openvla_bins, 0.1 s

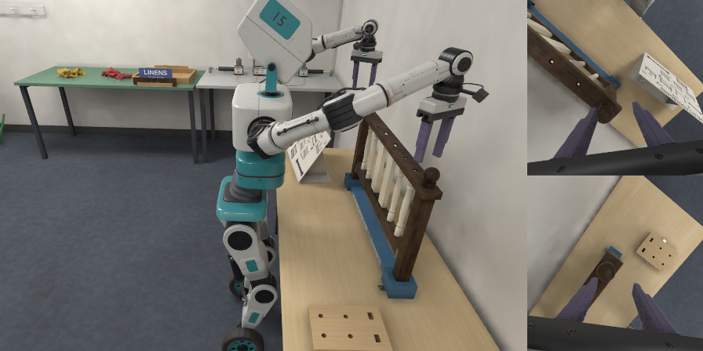R 470 -59 984, -2 87 49, -88 22 -41, 68. L 460 -410 1604, 1 86 50, -77 -31 56, 68. Base. Camera 958, 3 -87 -49

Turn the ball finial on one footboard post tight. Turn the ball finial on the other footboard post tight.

115 127 128 128 128 128 135 115 128 129 127 127 129 135 128 128 128
